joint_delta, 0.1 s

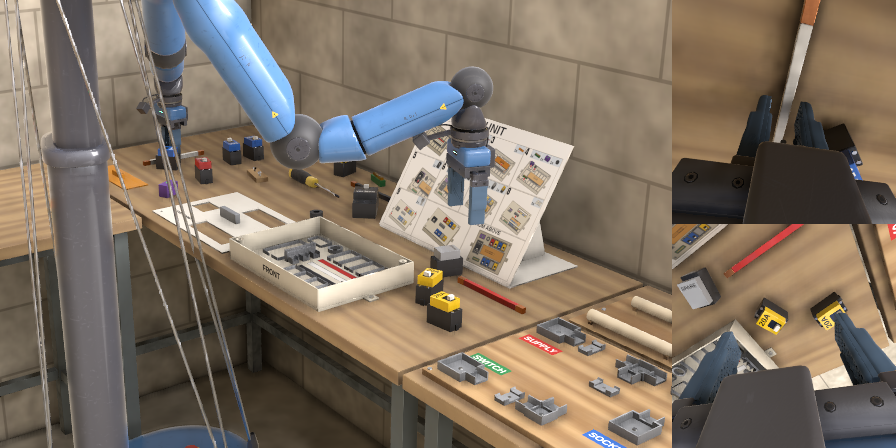R joints 11 24 89 0 -113 -11, 559 -309 192, 0 0 -100, 0 -100 0, 94. L joints 84 35 42 0 -76 -62, 136 751 29, 0 0 -100, 38 -93 0, 26. Torso joints 775. Base. Camera -136 -2031 850, 24 91 -35, 97 -25 0

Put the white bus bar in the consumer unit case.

R500499502500499500500 L496518443501540497500 B500500500
